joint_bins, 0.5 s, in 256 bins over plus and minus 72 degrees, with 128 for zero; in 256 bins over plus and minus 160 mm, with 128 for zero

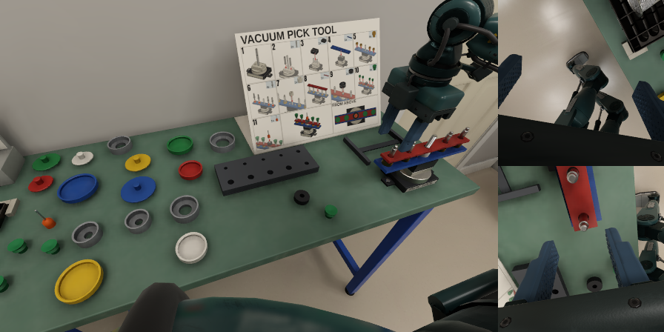R joints 87 83 -76 108 -87 101 -64, 383 -423 150, 0 0 -100, -100 0 0, 48. L joints 92 106 -65 119 -77 112 -120, 252 479 217, 1 1 -100, 70 -71 0, 110. Torso joints 403. Base. Head -18 45. Camera 107 -25 453, 67 -22 -71, -31 -95 0

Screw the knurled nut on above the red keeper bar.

130 108 116 144 125 119 164 111 130 127 127 128 128 129 128 255 126 128 128 128 128 128
